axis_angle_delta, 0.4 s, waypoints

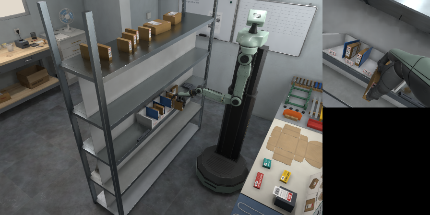R 243 -491 120, 26 -23 -94, 9 -96 26, 78, tips 14 -2 149, 27 50 77, 4 139 148, -13 45 71. Base. Camera 1884 481 1440, -66 -47 -58, -59 81 1

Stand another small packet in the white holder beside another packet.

position: 0.5 -9.8 0.0; rotation: 0.74 0.48 -0.47 1.0; gripper: 6.3; thumb: -0.1 1.1 0.1; index: 0.0 -0.1 0.1; middle: 0.0 -1.0 0.3; ring: 0.0 0.0 0.1
